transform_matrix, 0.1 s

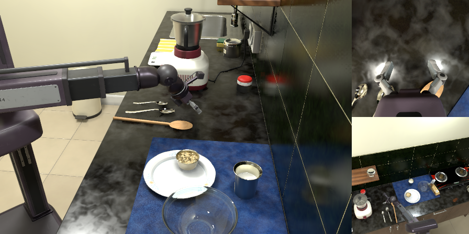R 341 704 885, 10 57 -82, 99 -17 0, 70. Camera 1145 -29 1523, -66 53 -53, 63 78 0
matrix: 0.143 0.985 0.096 0.341 0.804 -0.172 0.569 0.704 0.577 -0.004 -0.817 0.885; gripper: 0.070

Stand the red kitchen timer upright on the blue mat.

matrix: 0.125 0.988 0.090 0.338 0.802 -0.154 0.576 0.743 0.583 0.000 -0.812 0.885
